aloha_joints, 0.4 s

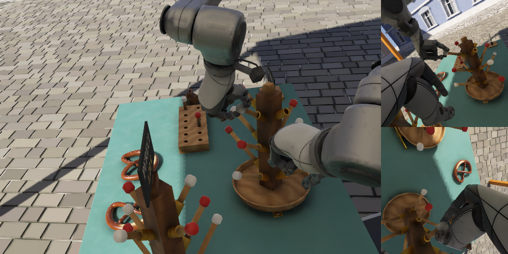R joints 103 24 -96 59 -78 100 -138, 595 -25 330, -64 -40 -65, 75 -14 -65, 5, tips 16 36 134, 17 67 135, 7 48 68, -11 46 60. L joints 65 76 -58 111 129 -49 -37, 579 207 322, -8 -29 -96, -27 93 -26, 12, tips 15 -31 134, 16 -71 136, 7 -47 80, -11 -44 71. Torso joints 724. Base. Camera 835 669 772, -15 -83 -54, -96 26 -13
[1.126, 1.335, -1.011, 1.941, 2.243, -0.863, -0.640, 0.11, 0.015, -0.031, 0.134, 0.016, -0.071, 0.136, 0.007, -0.047, 0.080, -0.011, -0.044, 0.071, 1.803, 0.419, -1.678, 1.026, -1.353, 1.748, -2.409, 0.05, 0.016, 0.036, 0.134, 0.017, 0.067, 0.135, 0.007, 0.048, 0.068, -0.011, 0.046, 0.060, 0.724, 0.000, 0.000, 0.000]

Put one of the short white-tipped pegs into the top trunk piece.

[1.126, 1.335, -1.011, 1.941, 2.243, -0.862, -0.640, 0.12, 0.015, -0.031, 0.134, 0.016, -0.070, 0.136, 0.007, -0.047, 0.080, -0.011, -0.044, 0.071, 1.799, 0.433, -1.676, 1.055, -1.356, 1.736, -2.393, 0.00, 0.017, 0.050, 0.130, 0.019, 0.055, 0.131, 0.007, 0.048, 0.068, -0.011, 0.046, 0.060, 0.724, 0.000, 0.000, 0.000]
